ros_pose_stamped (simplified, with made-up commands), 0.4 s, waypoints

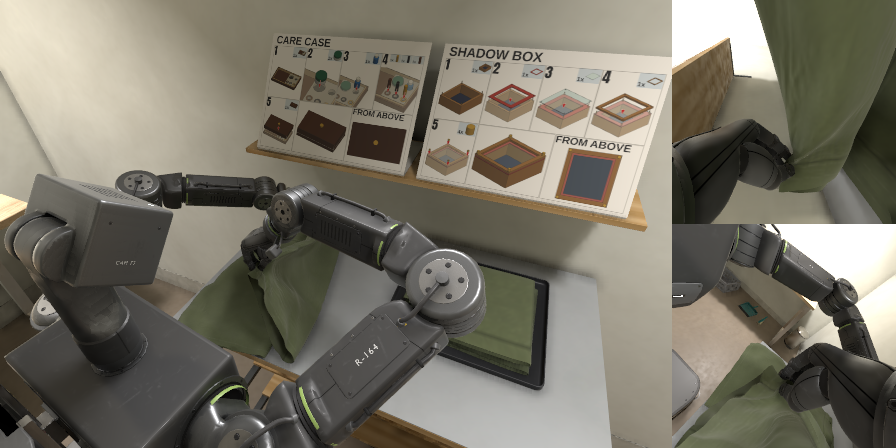R 352 37 239, 0 0 -100, -13 99 0, 0, tips 10 45 99, 18 49 105, 2 51 106, -11 44 102, -24 46 92. L 704 140 124, 67 12 -73, -29 95 -12, 0, tips 12 -37 103, 18 -50 106, 3 -49 105, -11 -43 103, -23 -44 92. Base. Camera -37 -415 782, 66 45 -60, 54 -84 -3
right_pose: {position: {x: 0.3516, y: 0.0366, z: 0.2387}, orientation: {x: -0.067, y: 0.998, z: 0.000, w: 0.001}}
right_gripper: {position: 0.0000}
right_thumb: {thumb_x: 0.0103, thumb_y: 0.0447, thumb_z: 0.0993}
right_index: {index_x: 0.0184, index_y: 0.0490, index_z: 0.1051}
right_middle: {middle_x: 0.0025, middle_y: 0.0511, middle_z: 0.1059}
right_ring: {ring_x: -0.0109, ring_y: 0.0439, ring_z: 0.1024}
right_little: {little_x: -0.0237, little_y: 0.0456, little_z: 0.0919}
left_pose: {position: {x: 0.7041, y: 0.1396, z: 0.1237}, orientation: {x: -0.158, y: 0.917, z: 0.000, w: 0.367}}
left_gripper: {position: 0.0001}
left_thumb: {thumb_x: 0.0124, thumb_y: -0.0368, thumb_z: 0.1029}
left_index: {index_x: 0.0177, index_y: -0.0501, index_z: 0.1059}
left_middle: {middle_x: 0.0027, middle_y: -0.0489, middle_z: 0.1053}
left_ring: {ring_x: -0.0108, ring_y: -0.0432, ring_z: 0.1026}
left_little: {little_x: -0.0230, little_y: -0.0442, little_z: 0.0917}
base: {forward: 0.0000, left: 0.0000, turn_left: 0.000}

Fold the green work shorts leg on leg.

right_pose: {position: {x: 0.3675, y: 0.0000, z: 0.2391}, orientation: {x: -0.064, y: 0.998, z: -0.002, w: 0.001}}
right_thumb: {thumb_x: 0.0187, thumb_y: 0.0723, thumb_z: 0.0781}
right_index: {index_x: 0.0161, index_y: 0.0256, index_z: 0.0928}
right_middle: {middle_x: 0.0040, middle_y: 0.0360, middle_z: 0.0987}
right_ring: {ring_x: -0.0108, ring_y: 0.0433, ring_z: 0.1022}
right_little: {little_x: -0.0236, little_y: 0.0454, little_z: 0.0919}
left_pose: {position: {x: 0.7231, y: 0.0941, z: 0.1234}, orientation: {x: -0.156, y: 0.917, z: -0.002, w: 0.368}}
left_gripper: {position: 0.0000}
left_thumb: {thumb_x: 0.0149, thumb_y: -0.0538, thumb_z: 0.0950}
left_index: {index_x: 0.0170, index_y: -0.0368, index_z: 0.1002}
left_middle: {middle_x: 0.0037, middle_y: -0.0429, middle_z: 0.1020}
base: {forward: -0.0118, left: 0.0220, turn_left: 0.021}
